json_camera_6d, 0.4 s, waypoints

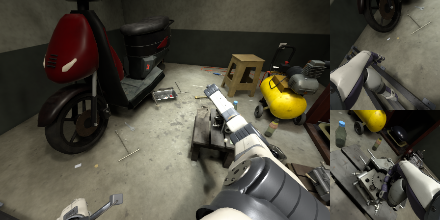R 372 34 881, 7 77 63, 99 -10 2, 0, tips 18 35 106, 19 55 108, 7 45 66, -10 42 59, -21 41 54. L -238 351 435, 0 81 59, 69 43 -58, 96, tips 15 12 123, 21 -106 124, 4 -106 125, -13 -107 122, -28 -104 102. Base. Camera 887, 0 -81 -59
{"right": {"position": [0.372, 0.034, 0.881], "rotation": [-0.080, -0.624, 0.778, 0.994, -0.105, 0.019], "gripper": 0.000, "thumb": [0.018, 0.035, 0.106], "index": [0.019, 0.055, 0.108], "middle": [0.007, 0.045, 0.066], "ring": [-0.010, 0.042, 0.059], "little": [-0.021, 0.041, 0.054]}, "left": {"position": [-0.238, 0.351, 0.435], "rotation": [0.720, -0.411, 0.560, 0.694, 0.426, -0.580], "gripper": 0.096, "thumb": [0.015, 0.012, 0.123], "index": [0.021, -0.106, 0.124], "middle": [0.004, -0.106, 0.125], "ring": [-0.013, -0.107, 0.122], "little": [-0.028, -0.104, 0.102]}, "base": [0.000, 0.000, 0.000]}

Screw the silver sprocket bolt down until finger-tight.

{"right": {"position": [0.374, 0.033, 0.882], "rotation": [-0.502, -0.515, 0.694, 0.862, -0.364, 0.353], "gripper": 0.000, "thumb": [0.018, 0.034, 0.106], "index": [0.019, 0.056, 0.108], "middle": [0.007, 0.045, 0.066], "ring": [-0.010, 0.042, 0.059], "little": [-0.021, 0.040, 0.054]}, "left": {"position": [-0.238, 0.351, 0.435], "rotation": [0.720, -0.410, 0.560, 0.694, 0.425, -0.580], "gripper": 0.096, "thumb": [0.015, 0.012, 0.123], "index": [0.021, -0.106, 0.124], "middle": [0.004, -0.106, 0.125], "ring": [-0.013, -0.107, 0.122], "little": [-0.028, -0.104, 0.102]}, "base": [0.000, 0.000, 0.000]}
